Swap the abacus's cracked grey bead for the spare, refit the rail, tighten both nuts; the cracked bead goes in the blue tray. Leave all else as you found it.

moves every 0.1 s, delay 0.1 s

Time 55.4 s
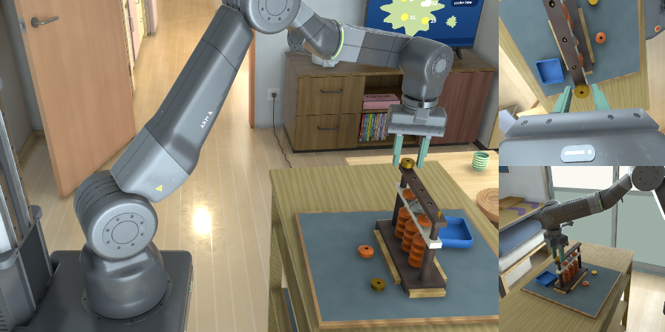C530 R585636482500600500407500537039e503542455

R499499499500554500500
R499499499500554500500
R499499499500554500500
R499500499500554500500
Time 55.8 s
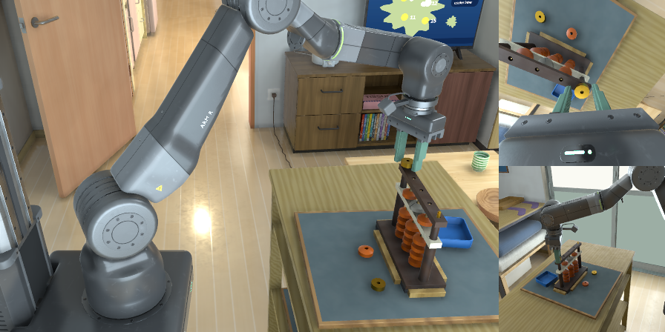C530 R585636482500600500465500593039e503542455

R499500499500555500500
R499499499501555500500
R499498499501554500500
R499499499500554500500
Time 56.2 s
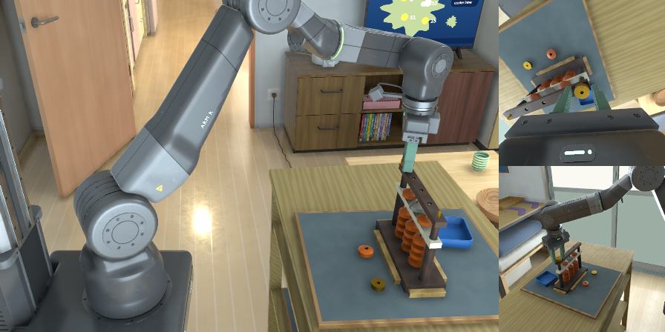C530 R585636482500600500546500589039e503542455

R499499499500554500500
R499499499500554500500
R499499499500554500500
R499499499500554500500
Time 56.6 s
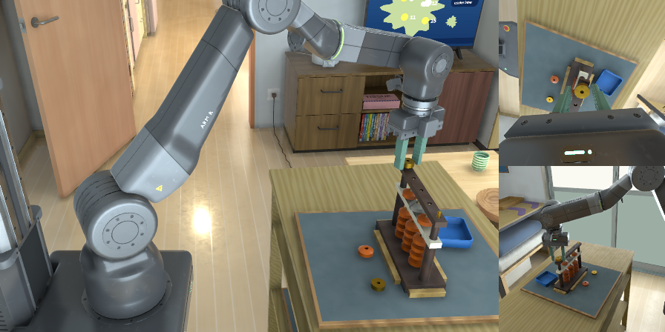C530 R585636482500600500597500526039e504542455

R499499499500555500500
R499499499500555500500
R499499499500554499500
R499499499500550499500
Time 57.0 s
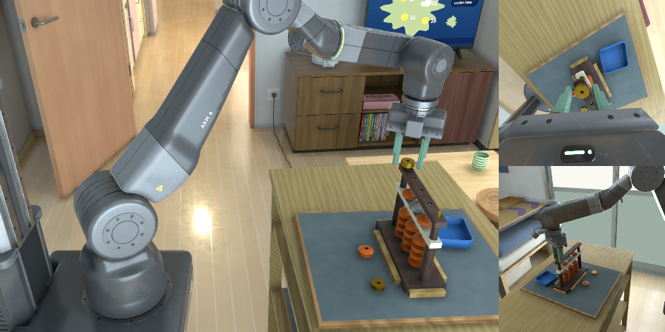C530 R585636482500600500584500445039e504542455

R498499499500531500500
R499499499
hold
R499499499500500500485
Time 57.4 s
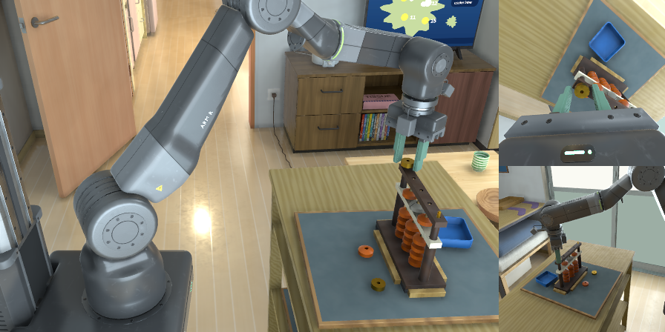C530 R585636482500600500566500424039e504542455

hold
hold
hold
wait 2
R499499499501496500493
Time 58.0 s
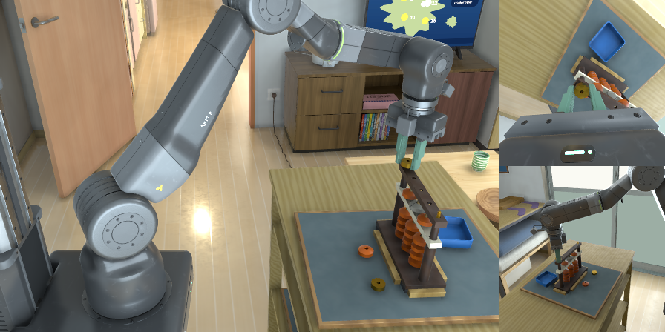C530 R585636482500600500565500424028e504542455

R499499499501477500504
R499499499501456500500
R499499499501447500500
R499499500501446500500
